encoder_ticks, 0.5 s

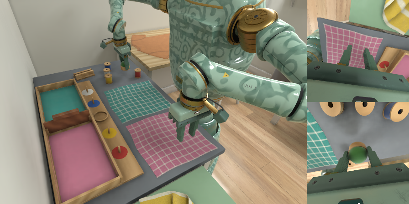R joints 109 68 -123 136 -125 88 -140, 313 -284 68, -14 -2 -99, 3 -100 1, 48. L joints 66 76 -62 135 118 -112 4, 353 312 123, -2 0 -100, 100 1 -2, 33. Torso joints 275. Base. Camera 639 601 545, -40 -68 -61, -88 48 4
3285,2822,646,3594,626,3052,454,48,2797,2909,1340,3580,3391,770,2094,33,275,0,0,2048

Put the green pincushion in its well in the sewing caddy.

3279,2601,762,3460,751,3079,504,38,2797,2910,1340,3580,3391,770,2094,33,275,0,0,2048
